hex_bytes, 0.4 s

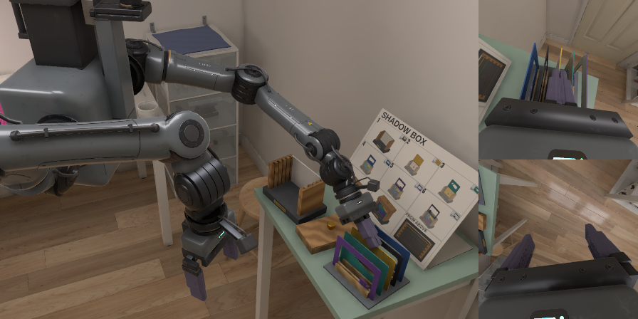R -40 654 557, 7 100 2, -52 5 -85, 94. L 352 872 839, 44 62 -65, -83 0 -56, 1. Base. Camera 999, 0 59 81, 100 -1 0

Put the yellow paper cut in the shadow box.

800800800800800800000AF680059B800800800FFF800800800
